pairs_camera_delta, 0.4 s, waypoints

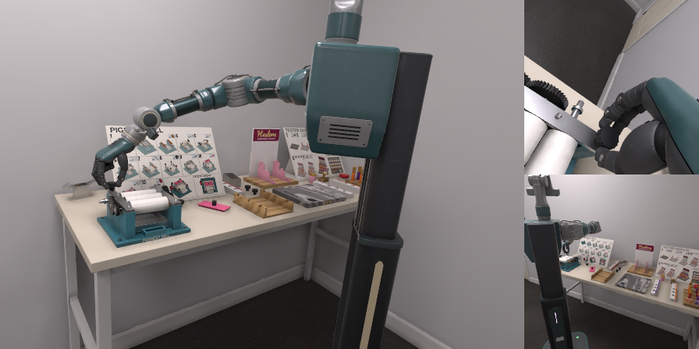R -450 27 951, -14 95 27, -78 7 -63, 18, tips 14 28 124, 24 62 126, 6 61 125, -10 43 56, -22 42 51. Base. Camera 1213, 9 -97 -24

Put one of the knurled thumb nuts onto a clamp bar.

position x=+1 y=+0 z=-1 rotation rx=-3.7 ry=+27.7 rz=+7.6 grip=-15 thumb thumb_x=+3 thumb_y=+15 thumb_z=-5 index index_x=-2 index_y=-9 index_z=-3 middle middle_x=+0 middle_y=-7 middle_z=-3 ring ring_x=+0 ring_y=+0 ring_z=+0 little little_x=+1 little_y=+0 little_z=+0
